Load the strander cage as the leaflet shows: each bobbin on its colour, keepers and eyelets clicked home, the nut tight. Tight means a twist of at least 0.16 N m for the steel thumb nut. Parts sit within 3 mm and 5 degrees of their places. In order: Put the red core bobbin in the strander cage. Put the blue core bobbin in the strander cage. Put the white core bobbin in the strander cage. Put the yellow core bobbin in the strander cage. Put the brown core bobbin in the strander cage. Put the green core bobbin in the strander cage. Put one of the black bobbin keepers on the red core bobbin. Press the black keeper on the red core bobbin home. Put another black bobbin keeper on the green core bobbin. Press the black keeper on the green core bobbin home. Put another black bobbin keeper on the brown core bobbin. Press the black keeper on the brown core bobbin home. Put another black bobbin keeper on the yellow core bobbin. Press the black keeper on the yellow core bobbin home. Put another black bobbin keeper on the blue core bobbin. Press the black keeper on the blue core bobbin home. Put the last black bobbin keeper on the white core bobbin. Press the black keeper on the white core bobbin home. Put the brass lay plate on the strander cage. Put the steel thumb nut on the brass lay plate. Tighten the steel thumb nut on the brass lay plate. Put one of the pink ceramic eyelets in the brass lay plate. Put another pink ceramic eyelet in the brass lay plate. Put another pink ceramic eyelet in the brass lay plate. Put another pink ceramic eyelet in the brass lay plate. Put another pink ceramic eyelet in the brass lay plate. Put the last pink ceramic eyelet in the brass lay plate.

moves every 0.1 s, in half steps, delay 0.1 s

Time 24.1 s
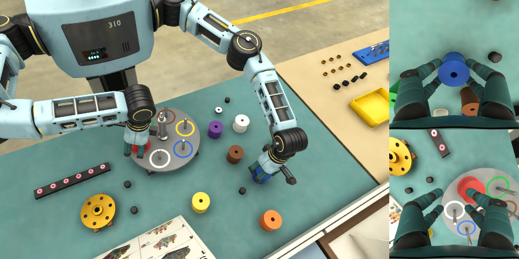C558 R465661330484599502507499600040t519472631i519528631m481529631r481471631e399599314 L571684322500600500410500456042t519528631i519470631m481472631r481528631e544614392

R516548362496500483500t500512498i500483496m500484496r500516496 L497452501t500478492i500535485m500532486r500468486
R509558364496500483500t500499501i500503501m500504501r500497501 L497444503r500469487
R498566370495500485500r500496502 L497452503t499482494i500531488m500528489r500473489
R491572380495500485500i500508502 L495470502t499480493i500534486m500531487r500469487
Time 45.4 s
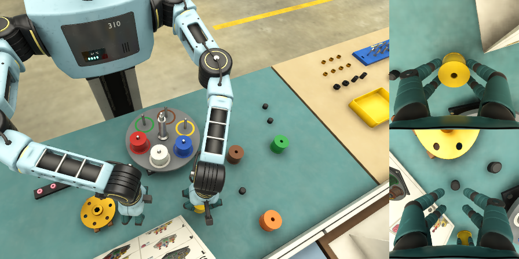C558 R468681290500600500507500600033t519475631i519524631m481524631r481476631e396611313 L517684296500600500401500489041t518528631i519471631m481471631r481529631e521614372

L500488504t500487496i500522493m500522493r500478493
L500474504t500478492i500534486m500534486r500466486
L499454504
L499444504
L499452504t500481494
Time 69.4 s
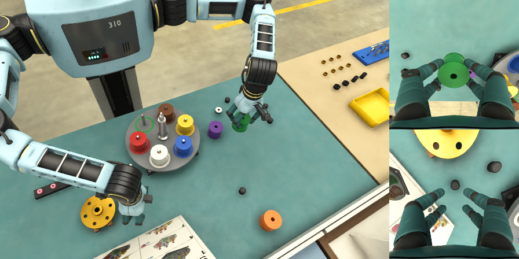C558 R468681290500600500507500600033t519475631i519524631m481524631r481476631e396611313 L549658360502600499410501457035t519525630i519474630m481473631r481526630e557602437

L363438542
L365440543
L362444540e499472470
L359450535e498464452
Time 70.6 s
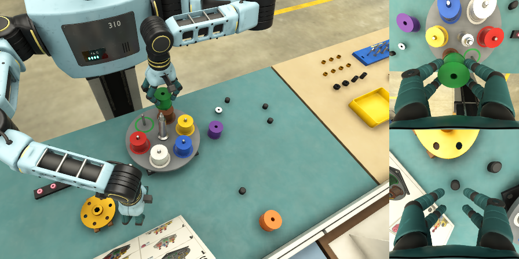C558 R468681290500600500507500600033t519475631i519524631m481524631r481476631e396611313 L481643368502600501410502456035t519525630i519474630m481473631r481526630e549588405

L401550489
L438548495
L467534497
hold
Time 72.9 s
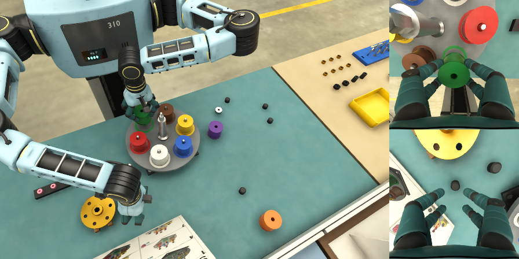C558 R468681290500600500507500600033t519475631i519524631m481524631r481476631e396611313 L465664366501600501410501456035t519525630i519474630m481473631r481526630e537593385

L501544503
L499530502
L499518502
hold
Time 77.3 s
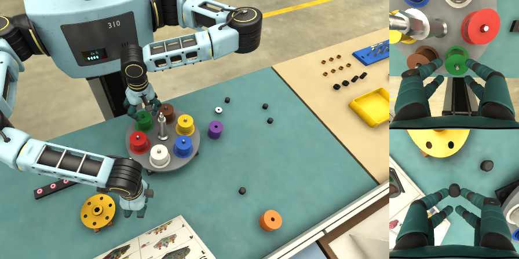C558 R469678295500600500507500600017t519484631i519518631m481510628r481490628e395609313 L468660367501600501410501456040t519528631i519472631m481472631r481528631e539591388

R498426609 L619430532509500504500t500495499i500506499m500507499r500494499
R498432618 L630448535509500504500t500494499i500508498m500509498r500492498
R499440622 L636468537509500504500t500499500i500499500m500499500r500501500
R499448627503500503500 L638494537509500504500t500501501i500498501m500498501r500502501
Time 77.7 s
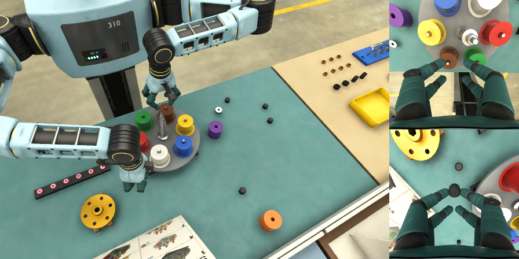C558 R469667310501600499507501600017t519484631i519518631m481510628r481490628e392603312 L485649371498600505410500456030t519523630i519477630m481478630r481523630e551591408

R499454629 L637520539509500504500m500496501
R497464628 L632544542510500502500
R498472620 L627562544510500502500
R496486597 L619572552510500502500
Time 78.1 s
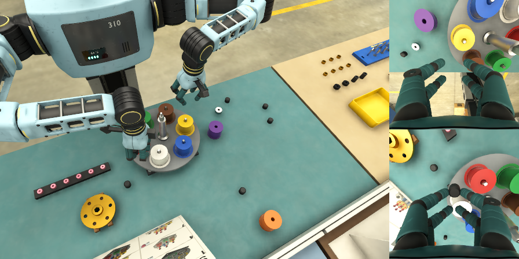C558 R469659330500600500507500600017t519484631i519518631m481510628r481490628e394599313 L507650376494599509410499456032t519524631i519476631m481476631r481524631e557598431

R496500569 L616574561510500502500
R497504540 L608570575510500502500
R496504520 L601566587508500501500
L591558603508502501500
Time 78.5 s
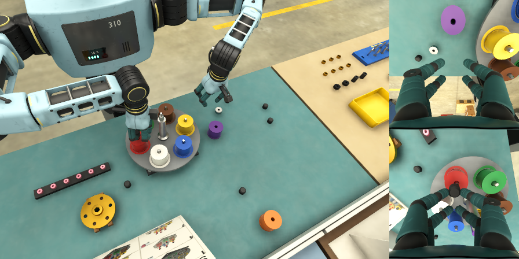C558 R469658343499600500507500600017t519484631i519518631m481510628r481490628e398598314 L526661385491599514410499456032t519524631i519476631m481476631r481525631e555604449

L585554611e444522613
Re500494500 L575554614e440522608
L567556608503500499500e439516594
L549554584e453510563
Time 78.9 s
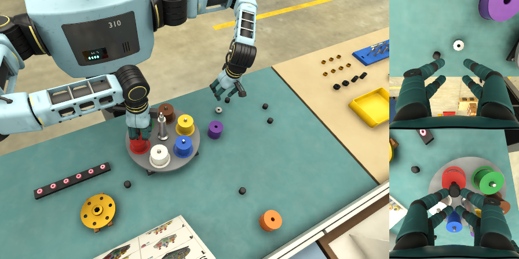C558 R469658344499600501507499600017t519484631i519518631m481510628r481490628e399599314 L541671401490598517410499456032t519524631i519476631m481476631r481525631e547608468

L531548557
L517532533
L507518516
hold
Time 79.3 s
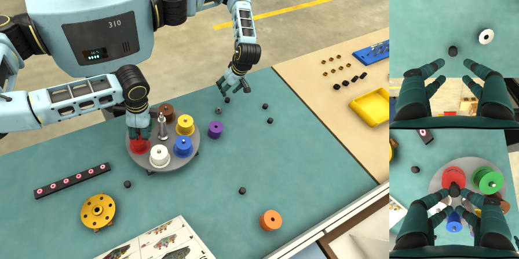C558 R469658344499600501507499600017t519484631i519518631m481510628r481490628e399598314 L547679412490598518410499456032t519524631i519476631m481476631r481525631e541609476

hold
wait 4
L496498500
R496500499
hold
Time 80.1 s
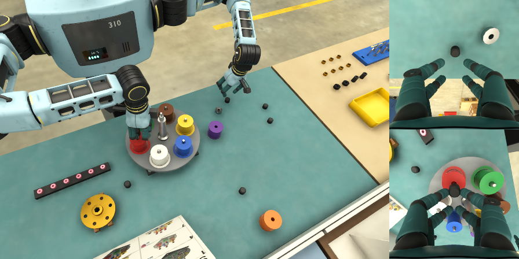C558 R469658344499600501507499600017t519484631i519518631m481510628r481490628e399598314 L548680413491598518410500456032t519524631i519476631m481476631r481525631e541609476

hold
hold
R496508500502500501500 L498498499
R496516500
R496520500
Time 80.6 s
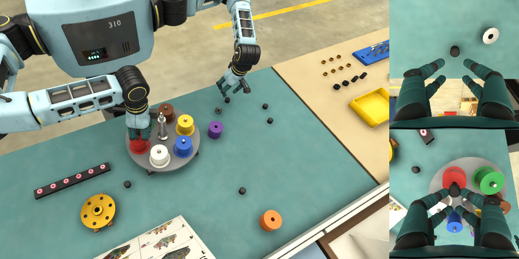C558 R469659344499600501507499600017t519484631i519518631m481510628r481490628e398598314 L548679412491598518410500456032t519524631i519476631m481476631r481525631e541609476

R496520500
R497520501
R497520501
R497518501
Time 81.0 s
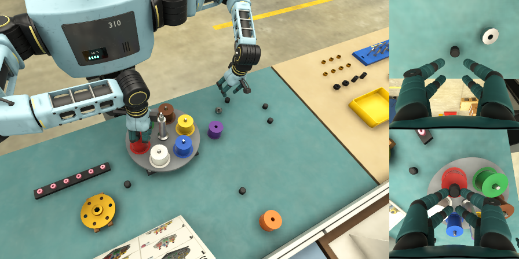C558 R468662344499600502507498600017t519484631i519518631m481510628r481490628e398600314 L548679412491598518410500456032t519524631i519476631m481476631r481525631e541609476

R497514501
hold
R497504501
hold
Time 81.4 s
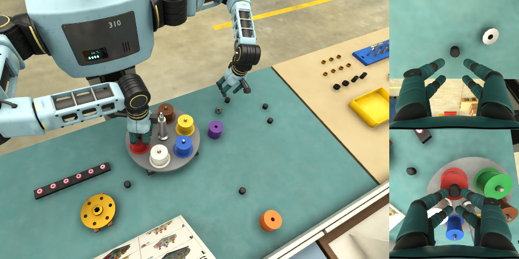C558 R468665344499600502507498600017t519484631i519518631m481510628r481490628e399601314 L548679412491598518410500456032t519524631i519476631m481476631r481525631e541609476

hold
Rt500504499i500493498
R497498501t500501500i500498499
R497496501t500499500i500501500m500501500r500499500
R496494500t500497500i500503500m500503500r500497500
R496484500t500495500i500505500m500506501r500494501
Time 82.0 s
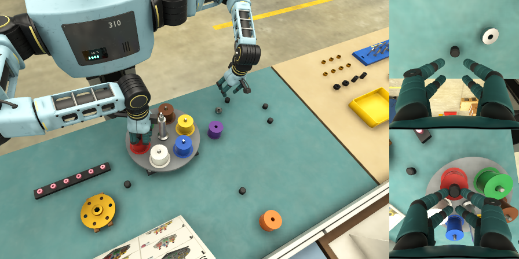C558 R468665344499600502507498600019t519483631i519519631m481510628r481490628e399601314 L548679412491598518410500456032t519524631i519476631m481476631r481525631e541609476

R495474496t500492500i500508500m500511502r500489502
R496472483t500494500i500504500m500511502r500489502
R494476472i500502500m500509502r500491502
R494488467r500494501
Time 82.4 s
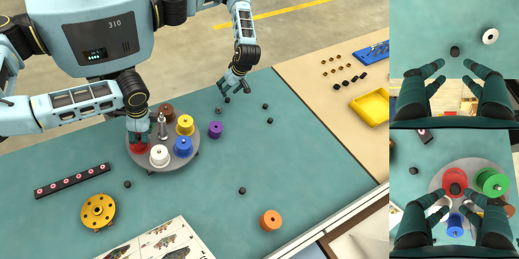C558 R468662343499600502507498600033t519476631i519525631m481519630r481481630e398600314 L548679412491598518410500456032t519524631i519476631m481476631r481525631e541609476

R494500472m500503501
R497510481
R497516490
R497516497m500501500
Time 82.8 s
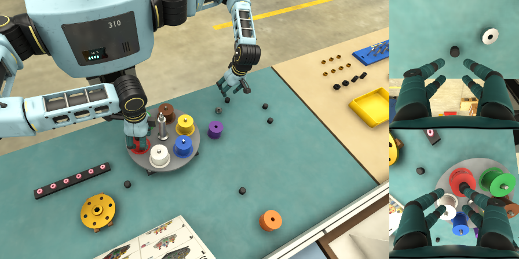C558 R468661338499600502507498600034t519475631i519525631m481524631r481476631e396600313 L548679412491598518410500456032t519524631i519476631m481476631r481525631e541609476

R496516499
R496516499
Ri500500501
hold
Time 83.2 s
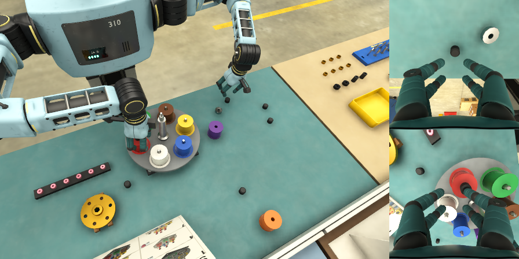C558 R468662338499600502507498600034t519475631i519525630m481525631r481476631e396600313 L548679413491598518410500456032t519524631i519476631m481476631r481525631e541609476

R496512499498500499500i500500502
hold
Ri500500503
R496510499 L498502499
R496500499 L496516500
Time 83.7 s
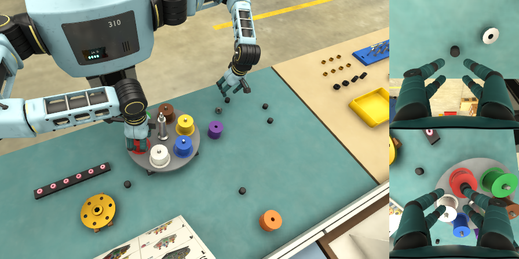C558 R468662338499600503507497600034t519475631i519525630m481525631r481476631e396601313 L548679412491598518410500456032t519524631i519476631m481476631r481525631e541609476

R496490500 L494530500503500499500
R497482501i500501502 L494540498
R497478503 L496544500
R496476505i500500499 L495538502
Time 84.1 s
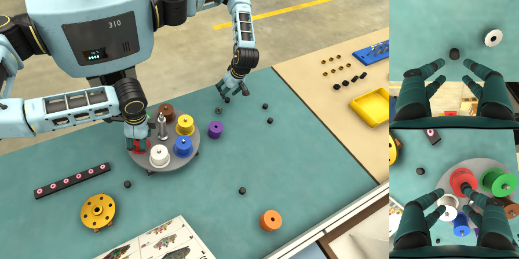C558 R468661338499600503507497600034t519475631i519525632m481525631r481476631e396600313 L547683412491598519410500456032t519524631i519476631m481476631r481525631e542609475

R496480505 L497528503t500495500i500505500m500506500r500494500
L497516503m500510500
L497508501t500495500i500505500m500505500r500494500
R498496499 Lt500495500i500505500m500505500r500494500
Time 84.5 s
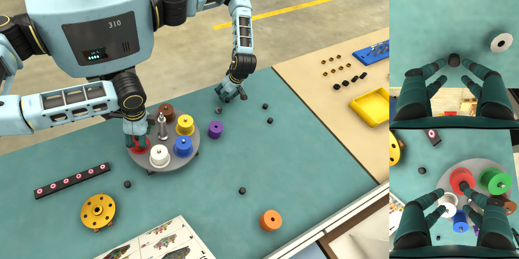C558 R468658338499600502507498600034t519475631i519525632m481525631r481476631e395598313 L547689412491598519410500456026t519521631i519479631m481480631r481521631e544608473

R498498499 Lt500495500i500505500m500504500r500495500
L498498499t500498499i500503499m500503499r500497499
L497494501t500496498i500507497m500506497r500494497
L497484501t500495498i500509497m500507497r500493497
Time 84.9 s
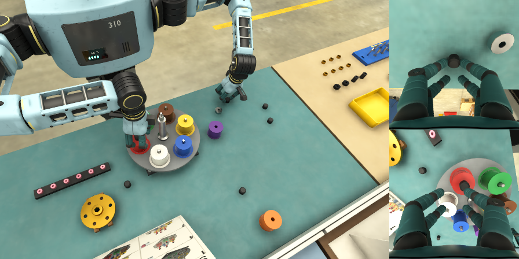C558 R468657338499600502507498600034t519475631i519525631m481525631r481476631e396598313 L547689412491598519410500456019t519517631i519482632m481485631r481515631e544608473

L497472501i500509497r500493498
L497458501r500496499
L497450501e489508513
L497458501e491508512
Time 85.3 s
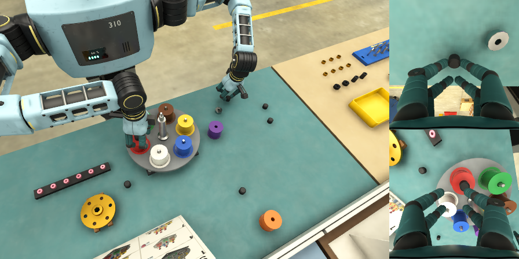C558 R468657338499600502507498600034t519475631i519525631m481525631r481476631e396598313 L547686412491598519410500456017t519517631i519483631m481491628r481508629e543608474

hold
hold
hold
hold
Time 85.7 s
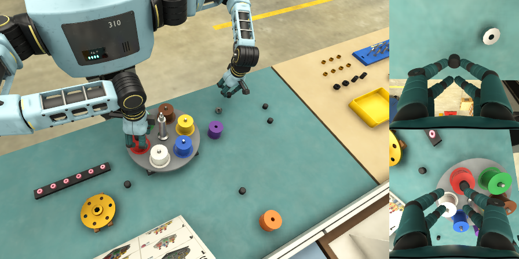C558 R468658338499600502507498600034t519475631i519525631m481525631r481476631e396598313 L547681412491598519410500456017t519517631i519483631m481492628r481508628e541609476

R487498484500512500500i500499500 L491480494
R479498461500526500500 L481462484
R468508429499546497500 L459446458
R463524404499562497500 L436440434
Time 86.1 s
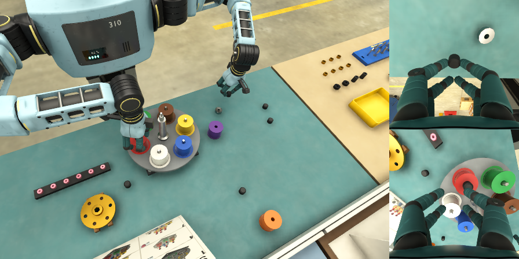C558 R466657335499600502515498599033t519475631i519525631m481525631r481476631e394598313 L546677411491598519410500456017t519517631i519483631m481492628r481508628e542609475

R464548391498574499500 L418442414
R466570390498582499500 L406448407500500500500
R471588400497582501500 L396454405
R475596417496578500500 L387458410498500499500
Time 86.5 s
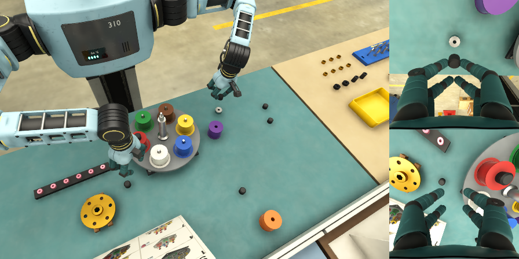C558 R461665318500600502553498585033t519475631i519524631m481525631r481476631e385601312 L533668397492598519410501456017t519517631i519483631m481492628r481508628e549607464

R480586442496564500500 L376460421
R485570468496548499500 L368462431e527466356
R491544486498530499500e500512500 L362466441497500501500
Re500502500 L359468448
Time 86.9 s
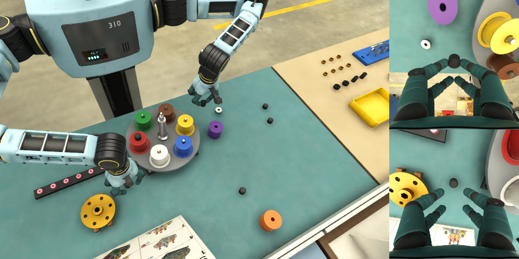C558 R458679308500600501578499562033t519475631i519524631m481525631r481476631e383607312 L514662384493598519410502456017t519517631i519483631m481492628r481508628e557604443

R498506499498506499500 L356470456
L355470460
L353470463497500501500
L352470467
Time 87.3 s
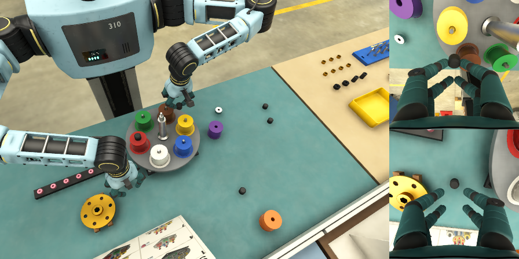C558 R458680308500600500581500559033t519475631i519524631m481525631r481476631e383607312 L492657376494598518410502457017t519516631i519483631m481492628r481508628e555597418

L353478470
L362490473
L391510481
L427522488
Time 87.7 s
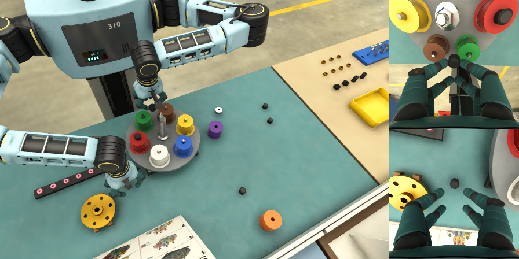C558 R458680308500600500581500559033t519475631i519524631m481525631r481476631e383607312 L470654371495598518410503457017t519516631i519483631m481492628r481508628e544593394

L461522495499498502500
L483514500
L493506502
hold
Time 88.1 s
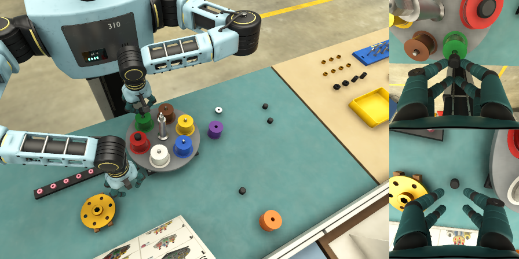C558 R458680308500600500581500559033t519475631i519524631m481525631r481476631e383607312 L463657370494598518410502456017t519516631i519483631m481492628r481508628e538594385

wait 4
L501500503
R501500503
L501500503
hold
hold
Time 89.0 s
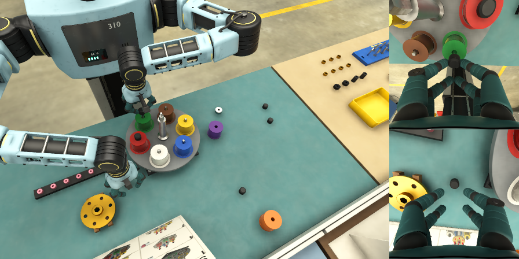C558 R458680308500600500581500559033t519475631i519524631m481525631r481476631e383607312 L463658370494598517410502456017t519516631i519483631m481492628r481508628e538594385

L499508504
L499516504503500499500
L499522504
L501524503
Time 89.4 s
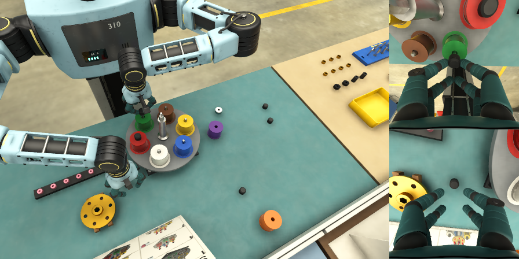C558 R458680308500600500581500559033t519475631i519524631m481525631r481476631e384608312 L463659370494598518410502456017t519516631i519483631m481492628r481508628e538594385

L501522503
L499520502
L499518502e501500498
L499514504e499500497
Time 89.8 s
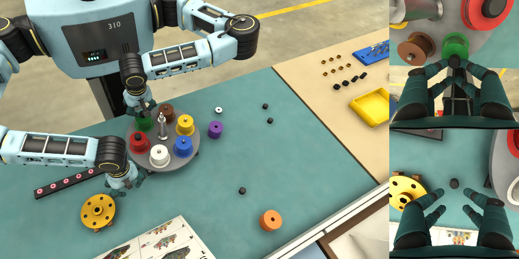C558 R458680308500600500581500559033t519475631i519524631m481525631r481476631e384608312 L463663370494598519410503456017t519517631i519483631m481492628r481508628e538596385

hold
L499504502
hold
hold
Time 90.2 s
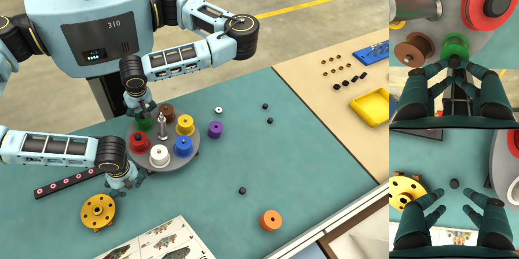C558 R458680308500600500581500559033t519475631i519524631m481525631r481476631e384607312 L463664370494598519410503456017t519517631i519483631m481492628r481508628e537596384

hold
Lt500497499i500504499
L501498503t500501500i500501500
L501496503t500502500i500498500m500498500r500502500
L501494503t500504500i500496500m500495500r500505500
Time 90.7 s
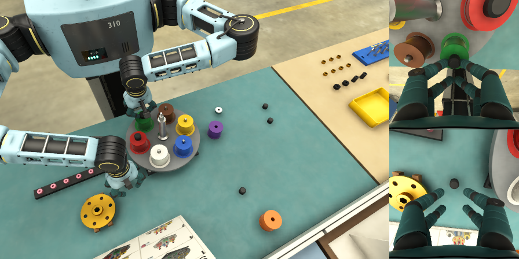C558 R458680308500600500581500559033t519475631i519524631m481525631r481476631e384607312 L463664370494598519410503456018t519517631i519483631m481492628r481508628e537596384

L501484503t500508500i500491500m500488501r500512501
L505472504i500493500m500487502r500513502
R499498504 L515468510t500504500i500496500m500489502r500511502
L526472517m500493502r500507502
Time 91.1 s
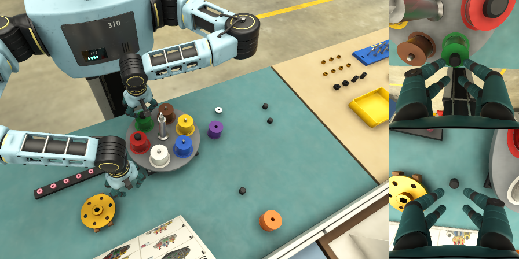C558 R458680308500600500581500559033t519475631i519524631m481525631r481476631e384607312 L464662370494598518410503456032t519525631i519476631m481483629r481517629e538595385

L529486518r500504501
L526500515
L517510511
L509516506m500499500r500501500
